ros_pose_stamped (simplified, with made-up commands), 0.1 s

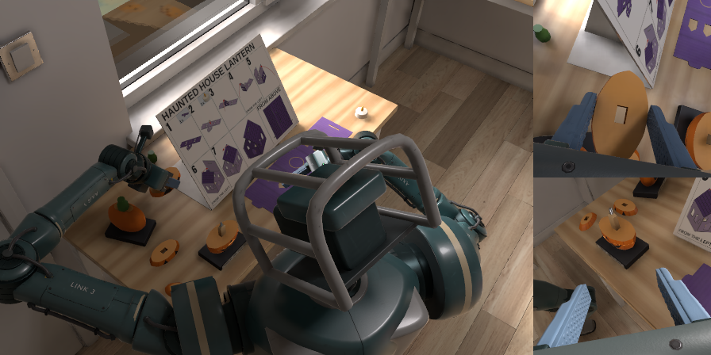R 403 -67 147, -1 82 -57, 100 1 -1, 70. L 522 219 168, 39 -40 -83, -73 -68 -2, 54. Base. Camera -329 219 1139, 62 -19 -76, -28 -96 1
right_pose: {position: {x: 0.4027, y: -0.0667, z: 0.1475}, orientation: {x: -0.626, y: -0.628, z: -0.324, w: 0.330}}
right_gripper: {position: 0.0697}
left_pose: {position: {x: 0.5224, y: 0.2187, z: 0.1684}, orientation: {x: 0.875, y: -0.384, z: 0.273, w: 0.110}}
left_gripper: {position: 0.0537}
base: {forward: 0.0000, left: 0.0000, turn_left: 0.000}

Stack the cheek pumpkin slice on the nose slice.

right_pose: {position: {x: 0.4029, y: -0.0668, z: 0.1474}, orientation: {x: -0.626, y: -0.628, z: -0.324, w: 0.329}}
left_pose: {position: {x: 0.4733, y: 0.1751, z: 0.1674}, orientation: {x: 0.865, y: -0.407, z: 0.270, w: 0.117}}
left_gripper: {position: 0.0437}
base: {forward: 0.0000, left: 0.0001, turn_left: 0.000}
